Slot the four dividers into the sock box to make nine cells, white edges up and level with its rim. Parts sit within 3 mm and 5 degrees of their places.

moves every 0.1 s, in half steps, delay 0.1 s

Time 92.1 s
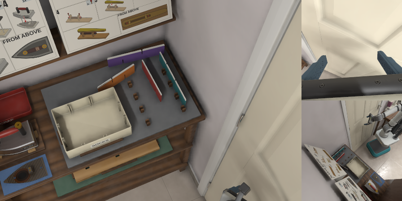C562 R583807323565564540571468437110e536748209

hold
B503500502
B509500507
B518500515
B528501525
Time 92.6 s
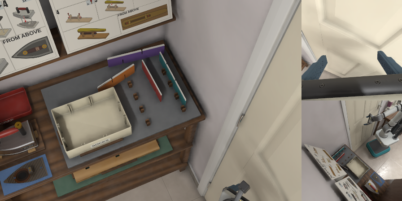C562 R582807327565564541571468437110e536748213

B537501534
R499500502 B545501541
R499500502 B550501548
B555502556
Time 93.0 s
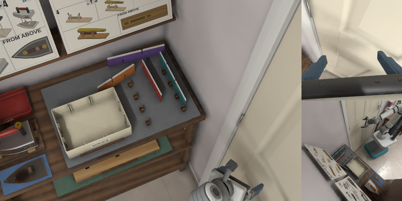C562 R574807344562564544575468441110e535748224

B557502562
B559504565
B558504566
B555504564
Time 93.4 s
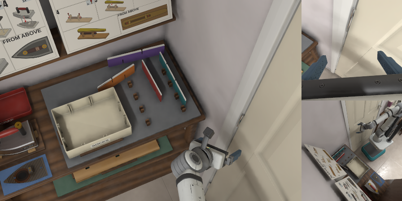C562 R558807371557564551580468450110e533748247

B550505560
B544506553
B537506543
B529506531
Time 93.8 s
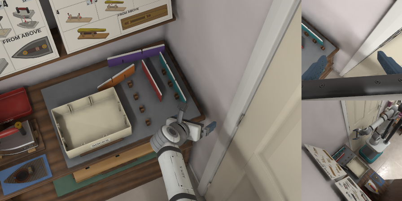C562 R540807392550564558586468461110e530748267

B519506518
B509507506
hold
R501500498
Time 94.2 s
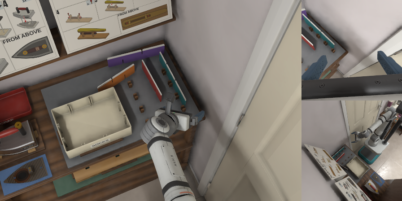C562 R532807399547564560588468465110e528748276

hold
hold
hold
R501512521500500500460 B500500500
R502526545500500500460
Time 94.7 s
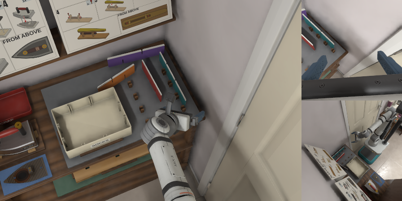C562 R532807399547564560588468465110e528748276

R499540574500496497460
R501548588501492496460
R499552600507482498460
R499554607512472502460
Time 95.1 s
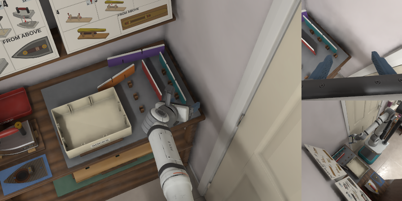C562 R533814412547564561589467467081e523744291

R494552603512464507460
R488552601508458512463
R483552594503454518500
R481548587498454522500
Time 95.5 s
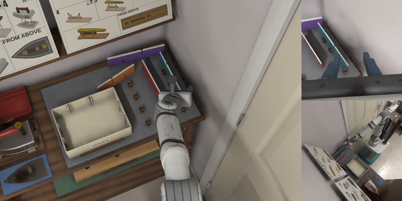C562 R532825433528561574595472486045e519742310

R484538567493464518500
R488526547492474514500
R489518532490480510500
R491518531489482507500
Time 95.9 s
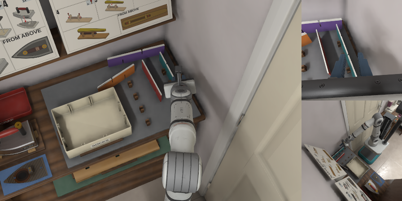C562 R528835448499566575598486514026e521744328

R491520534491484508500
R490522535491482508500
R486534556485476509500
R481552577480472509500
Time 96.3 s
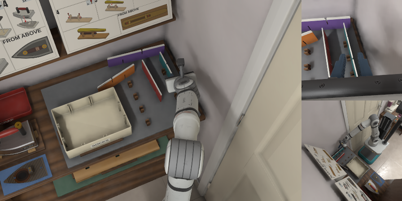C562 R526839455486571569596493527026e524747341

R486560578482478506500
R491550559490488502500
R493526531
hold
